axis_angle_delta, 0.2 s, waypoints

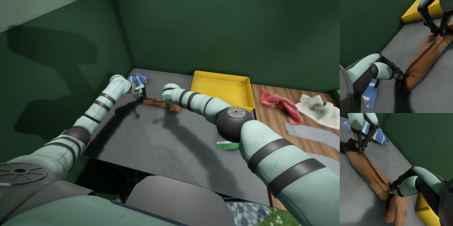R 582 167 830, 4 10 -99, 98 21 6, 0, tips 13 33 105, 18 42 105, 4 40 104. L 589 319 828, 3 -10 -99, -98 21 -5, 0, tips 13 -35 106, 18 -44 106, 4 -41 105. Base. Head 14 49. Camera 122 22 1382, 56 16 -81, 25 -97 -2

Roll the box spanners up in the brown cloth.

right position: 0.6 0.0 -0.4; rotation: -0.22 -0.97 -0.05 0.9; thumb: 0.4 3.6 -2.1; index: -0.3 -2.4 -1.3; middle: 0.0 -1.0 -0.6
left position: 0.6 0.0 -0.8; rotation: 0.50 -0.77 0.40 0.2; gripper: 0.0; thumb: 0.5 -4.0 -2.2; index: -0.3 2.6 -1.4; middle: 0.0 1.2 -0.8
base: 0.0 0.0 0.0
head: -0.1 0.0
